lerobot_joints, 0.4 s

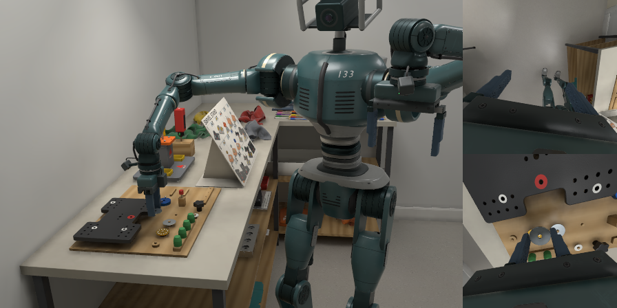R joints 90 58 -113 83 93 -67 89, 492 -385 86, 0 0 -100, -90 -43 0, 41. L joints 130 51 -115 86 -66 99 -149, 476 325 392, 0 0 -100, 0 -100 0, 110. Torso joints 491. Base. Camera 1353 554 673, -76 -56 -32, -58 81 -4
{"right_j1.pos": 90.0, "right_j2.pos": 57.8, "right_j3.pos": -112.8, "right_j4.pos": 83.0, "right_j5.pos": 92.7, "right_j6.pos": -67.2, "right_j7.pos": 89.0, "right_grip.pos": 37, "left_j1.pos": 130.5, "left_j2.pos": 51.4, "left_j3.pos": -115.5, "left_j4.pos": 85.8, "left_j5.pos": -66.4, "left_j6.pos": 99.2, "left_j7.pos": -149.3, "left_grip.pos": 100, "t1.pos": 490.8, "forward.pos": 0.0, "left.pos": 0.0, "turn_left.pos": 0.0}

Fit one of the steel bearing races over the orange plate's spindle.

{"right_j1.pos": 93.8, "right_j2.pos": 75.9, "right_j3.pos": -111.9, "right_j4.pos": 95.1, "right_j5.pos": 89.1, "right_j6.pos": -72.0, "right_j7.pos": 83.5, "right_grip.pos": 22, "left_j1.pos": 130.5, "left_j2.pos": 51.4, "left_j3.pos": -115.5, "left_j4.pos": 85.8, "left_j5.pos": -66.5, "left_j6.pos": 99.2, "left_j7.pos": -149.3, "left_grip.pos": 100, "t1.pos": 490.8, "forward.pos": -0.3, "left.pos": 0.0, "turn_left.pos": 0.0}
